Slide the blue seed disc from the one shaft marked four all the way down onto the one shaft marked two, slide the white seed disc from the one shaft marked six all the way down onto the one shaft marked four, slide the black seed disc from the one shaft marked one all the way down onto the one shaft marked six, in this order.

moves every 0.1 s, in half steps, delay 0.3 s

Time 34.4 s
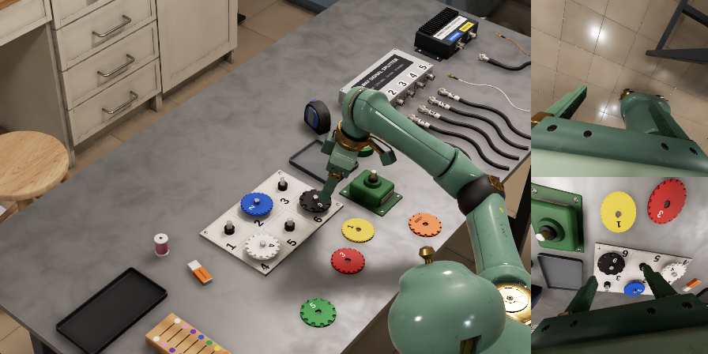C541 R541807591475596507474501403080e614791567 L483837396501600500551500586110e496793327

done
